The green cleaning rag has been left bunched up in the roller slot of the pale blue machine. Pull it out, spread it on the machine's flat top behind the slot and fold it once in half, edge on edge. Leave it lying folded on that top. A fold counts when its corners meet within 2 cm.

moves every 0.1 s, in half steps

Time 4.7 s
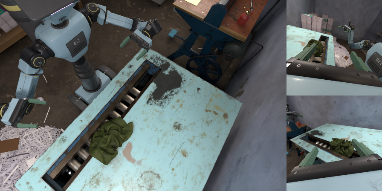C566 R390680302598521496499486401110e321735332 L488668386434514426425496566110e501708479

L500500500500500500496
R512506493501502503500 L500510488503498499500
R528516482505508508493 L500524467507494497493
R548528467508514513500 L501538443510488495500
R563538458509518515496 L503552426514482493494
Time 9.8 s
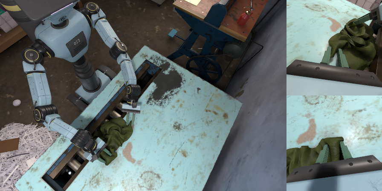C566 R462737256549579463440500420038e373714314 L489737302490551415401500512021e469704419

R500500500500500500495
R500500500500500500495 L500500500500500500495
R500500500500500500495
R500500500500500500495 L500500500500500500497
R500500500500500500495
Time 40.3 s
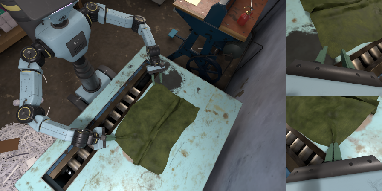C566 R469738285566574512519499402002e364700308 L536731373518574435404500474050e502703479

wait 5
L502504497
hold
L501502498
hold
hold
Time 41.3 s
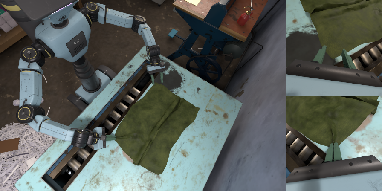C566 R469738285566574512519499402002e364700308 L536731373518574435404500474050e503702479

R502508504 L499518497
R506502509 L497534493
R510496511 L495540492
R510490511 L497532493
L498520496
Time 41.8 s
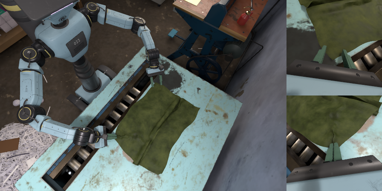C566 R471737287565575512519499402002e365699308 L535738372518574435404500474050e502705478

hold
R501500498
L498512499502502501495
hold
L500512500503500499495
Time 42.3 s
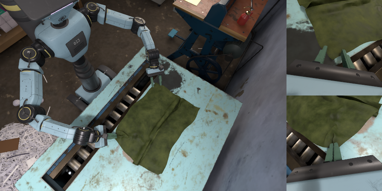C566 R471737287565575512519499402002e365699308 L535738372517573434403500474045e502705478

L502512501503500499495
hold
L502512501502500501495
hold
L501512503504498501495
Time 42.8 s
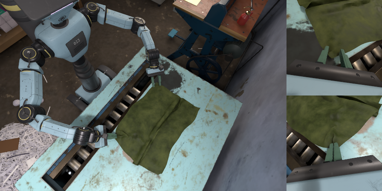C566 R471737287565575512519499402002e365699308 L535738372517573434403500474031e502706478

hold
L500512500503500499495
hold
L501512503502500501495
hold
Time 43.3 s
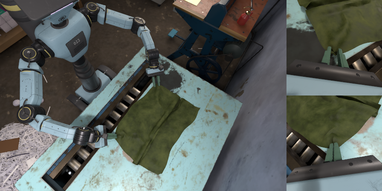C566 R471737287565575512519499402002e365699308 L535738372518573434403500474021e502705479

L502512501504500501495
hold
L502512501502500501495
hold
L501512503502500501497
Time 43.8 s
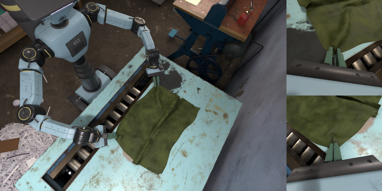C566 R471737287565575512519499402002e365699308 L535738371517573434403500474009e502705478

hold
L501512503503500499497
hold
L499514502503500502497
hold
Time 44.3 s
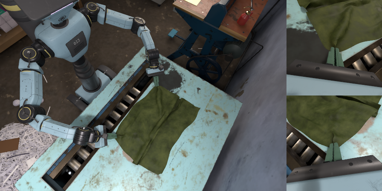C566 R471737287565575512519500402002e365699308 L535738372518573434403500474003e502706479

hold
L502514501504500501505
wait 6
R503502499
hold
hold
hold
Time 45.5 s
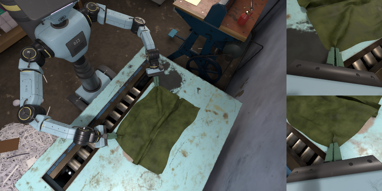C566 R471737287565575512519499402002e365699308 L535738371518573434403500474003e502705478

R497488501 L497492505
R491478506 L492474509
R476478518501502503500 L476466518502498501500
R460486529499502504500 L462476530503498502500
R452494533499504504500 L453488536506498502500
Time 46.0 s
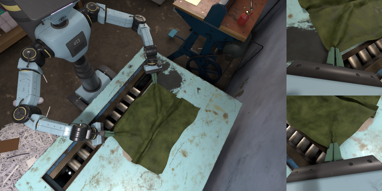C566 R466733291564576511518499402002e359697307 L530733375518575436404500473003e502703483

R448502536501504506500 L451498539506498502500e502490542
R447504537501502506500 L449502541506498502500
R447502537499502504500 L448500540
R447500537499504504500 L448502540505498503500
R450502537501504506500 L451502539506498502500
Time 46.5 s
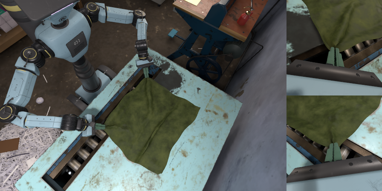C566 R452733301561578509514500401002e343695307 L516732387518578440404500471003e502702494

R455502533501504506500 L457502534506498502500
R464502527499502504500 L465502528
R480502513 L480500516
R493500503 L494500506502500501500
hold
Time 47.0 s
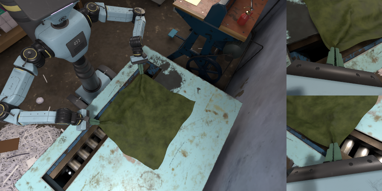C566 R444733307559580507513500401002e336693308 L508732393518580443404500470003e501701498

hold
hold
L500500500
L499500502
hold
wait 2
